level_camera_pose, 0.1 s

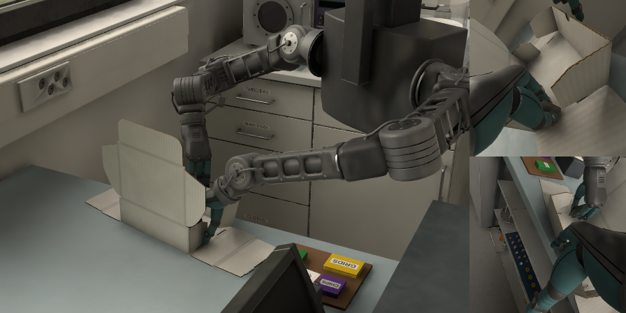R -91 808 1557, -2 99 14, 18 14 -97, 72, tips 16 -12 123, 16 106 123, 6 44 74, -10 40 66. L -84 841 1322, -15 98 -16, 81 3 -59, 0, tips 18 -38 124, 20 -51 124, 4 -51 124, -12 -51 121. Base. Camera 859, 0 43 90, 100 1 0
R477702639498599514518514403072t500500500i500500500m500500500r500500500 L479710580485598484581503441000t500500500i500500500m500500500r500500500 B500500500

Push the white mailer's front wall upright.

R477701639498599514518514403072t500501500i501500500 L481716580488598483581500441000t499486495i500506498m500501499
